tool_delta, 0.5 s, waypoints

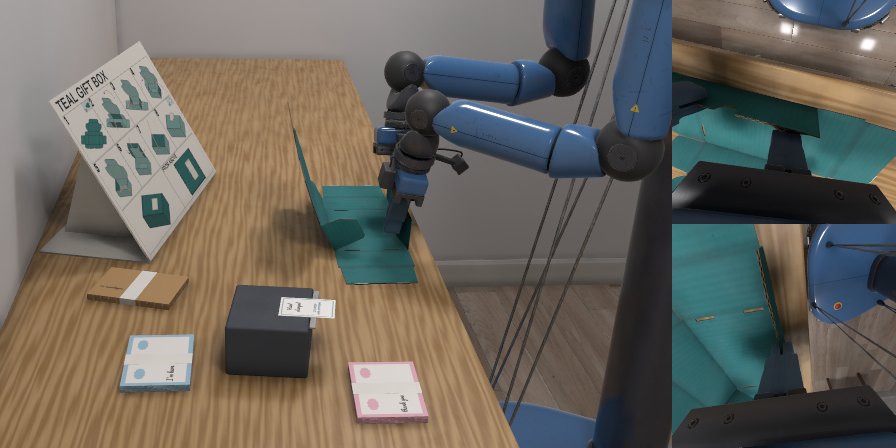R 139 641 1562, -1 96 -27, 99 4 11, 1. L 123 656 1458, -19 97 15, 9 17 -98, 0. Base. Camera 1492, 2 41 91, 100 -4 0

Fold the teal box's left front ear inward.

R501500502500500500499 L484494475504501555530 B500500500
